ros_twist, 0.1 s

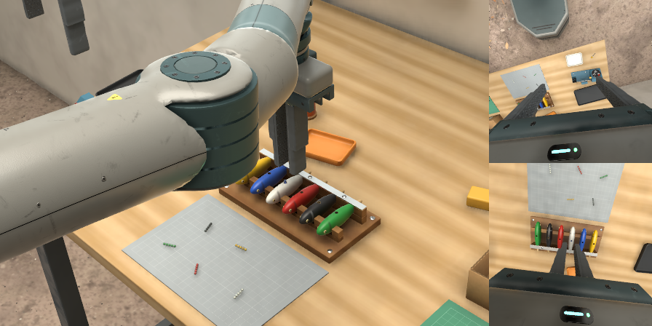R 757 -14 77, 0 0 -100, -12 99 0, 19. L 559 228 270, 0 0 -100, 0 100 0, 128. Camera 224 -736 770, 42 67 -61, 81 -59 -8

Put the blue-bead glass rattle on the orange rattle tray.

right_twist: {linear: {x: 0.000, y: 0.000, z: 0.000}, angular: {x: 0.00, y: 0.00, z: 0.00}}
right_gripper: {position: 0.019}
left_twist: {linear: {x: 0.000, y: 0.000, z: 0.000}, angular: {x: 0.00, y: 0.00, z: 0.00}}
left_gripper: {position: 0.128}
